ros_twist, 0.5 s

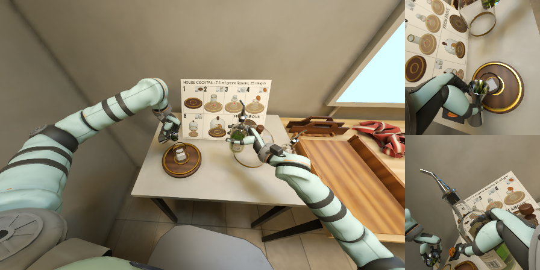R 446 -1 217, 5 99 -16, 100 -5 3, 34, tips 12 14 105, 16 71 107, 3 52 106. L 448 239 146, -38 27 -88, -71 52 47, 7, tips 13 -26 104, 13 -52 105, 6 -38 53. Base. Head 13 43. Camera 121 19 563, 65 16 -75, 22 -98 -2

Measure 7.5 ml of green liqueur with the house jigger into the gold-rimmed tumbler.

right_twist: {linear: {x: -0.002, y: -0.004, z: -0.004}, angular: {x: 0.07, y: 0.04, z: 0.00}}
right_gripper: {position: 0.019}
right_thumb: {thumb_x: 0.000, thumb_y: 0.000, thumb_z: 0.000}
right_index: {index_x: 0.000, index_y: 0.000, index_z: 0.000}
right_middle: {middle_x: 0.000, middle_y: 0.000, middle_z: 0.000}
left_twist: {linear: {x: -0.003, y: -0.004, z: 0.000}, angular: {x: 1.05, y: -0.27, z: 0.00}}
left_gripper: {position: 0.000}
left_thumb: {thumb_x: 0.000, thumb_y: 0.000, thumb_z: 0.000}
left_index: {index_x: 0.000, index_y: 0.000, index_z: 0.000}
left_middle: {middle_x: 0.000, middle_y: 0.000, middle_z: 0.000}
cmd_vel: {linear: {x: 0.000, y: 0.000}, angular: {z: 0.000}}
head: {pan: 0.00, tilt: 0.00}
